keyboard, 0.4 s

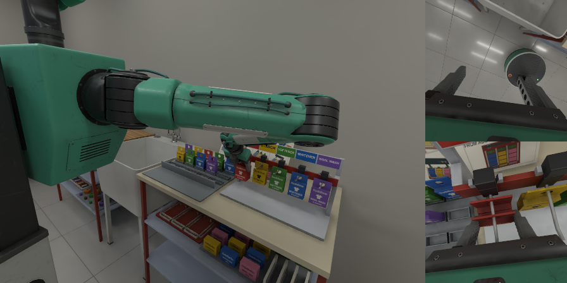R 157 354 829, 34 82 46, 80 0 -60, 61. L -752 105 1043, 0 100 0, 92 0 -38, 110. Base. Camera 481, 2 28 96, 100 -6 0

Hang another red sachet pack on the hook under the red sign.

R> d1 f1 w1 z6
